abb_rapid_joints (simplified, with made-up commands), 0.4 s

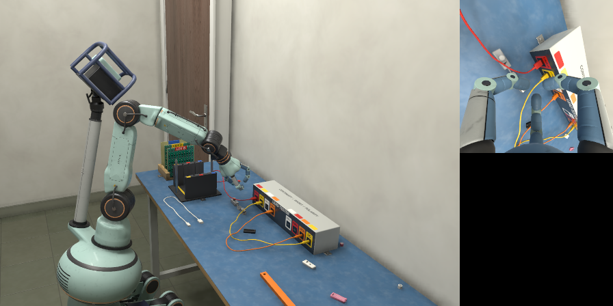R joints 42 -9 113 36 37 11, 435 -259 915, 54 -17 -83, 20 -92 32, 23, tips 0 -20 132, 17 10 132, -17 10 133. Torso joints 22. Base. Camera -724 -1490 1669, 62 71 -34, 76 -65 2
MoveAbsJ [41.7,-8.7,112.9,35.7,37.2,11.0], v10, fine, tool0;
g_MoveTo 23.4;
Set_thumb [0.0,-19.7,132.3];
Set_index [17.1,9.8,132.4];
Set_middle [-17.0,9.8,132.6];
Set_torso [22.3];
Set_base [0.0,0.0,0.0];

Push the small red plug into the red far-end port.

MoveAbsJ [28.6,0.1,86.1,7.1,72.7,53.7], v300, fine, tool0;
g_MoveTo 23.6;
Set_thumb [0.0,-19.8,132.3];
Set_index [17.6,10.4,132.3];
Set_middle [-16.8,9.7,132.5];
